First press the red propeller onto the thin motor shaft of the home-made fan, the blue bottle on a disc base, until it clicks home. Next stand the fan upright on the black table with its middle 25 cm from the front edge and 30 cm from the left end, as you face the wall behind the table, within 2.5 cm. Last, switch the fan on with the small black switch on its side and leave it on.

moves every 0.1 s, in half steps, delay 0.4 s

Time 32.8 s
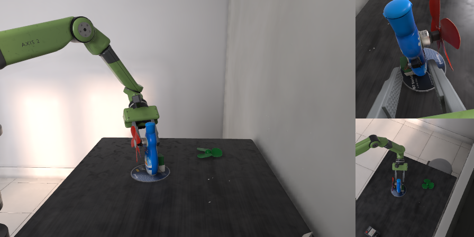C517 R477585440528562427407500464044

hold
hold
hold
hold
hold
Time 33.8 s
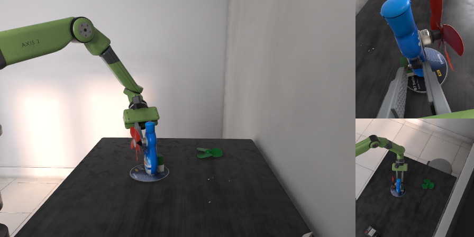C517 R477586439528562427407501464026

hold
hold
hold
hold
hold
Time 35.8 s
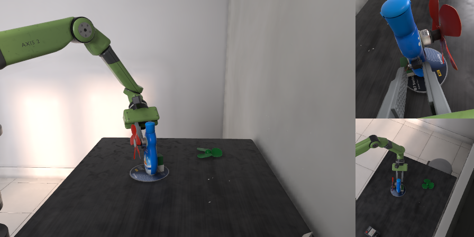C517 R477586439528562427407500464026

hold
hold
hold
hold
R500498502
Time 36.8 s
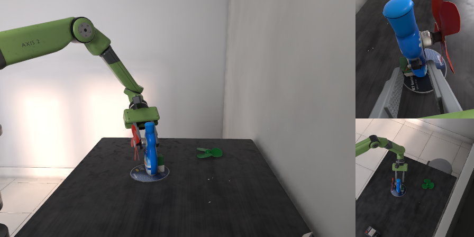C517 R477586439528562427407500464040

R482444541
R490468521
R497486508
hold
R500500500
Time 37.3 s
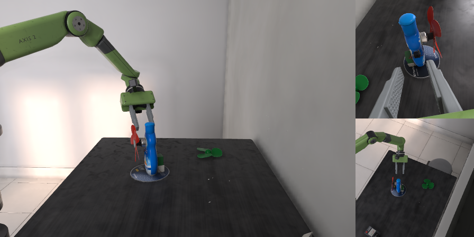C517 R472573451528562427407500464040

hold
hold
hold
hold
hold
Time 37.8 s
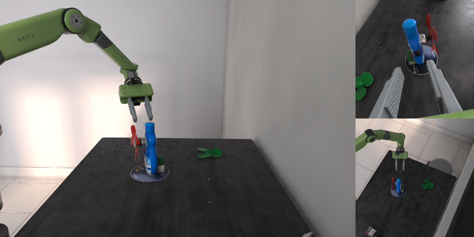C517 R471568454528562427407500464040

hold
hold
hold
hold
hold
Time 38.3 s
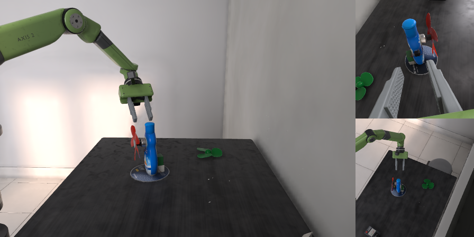C517 R471568454528562427407500464040

hold
hold
hold
hold
hold
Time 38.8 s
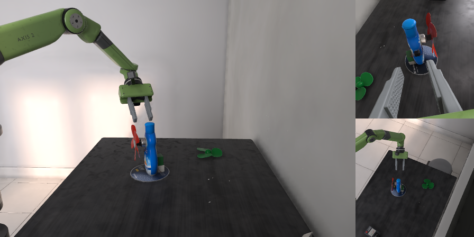C517 R471569454528562427407500464040

hold
hold
hold
hold
hold
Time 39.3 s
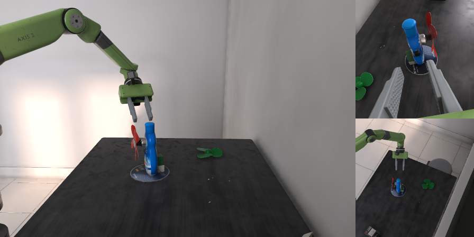C517 R471568454528562427407500464040

hold
hold
hold
hold
hold
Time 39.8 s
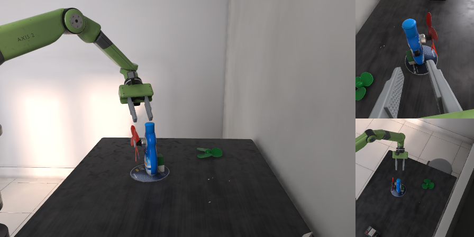C517 R471568454528562427407500464040

hold
hold
hold
hold
hold
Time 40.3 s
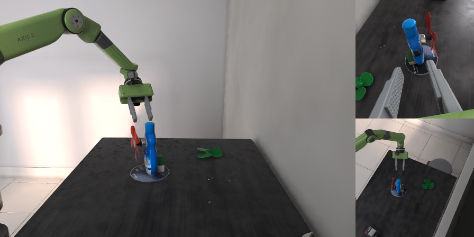C517 R471568454528562427407500464040

hold
hold
hold
hold
hold
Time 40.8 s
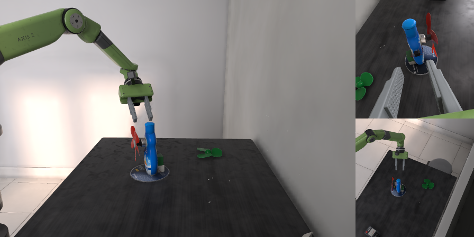C517 R471568454528562427407500464040

hold
hold
hold
hold
hold
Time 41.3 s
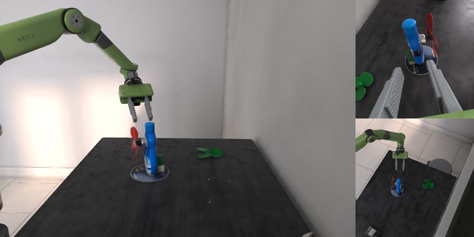C517 R471568454528562427407500464040

done
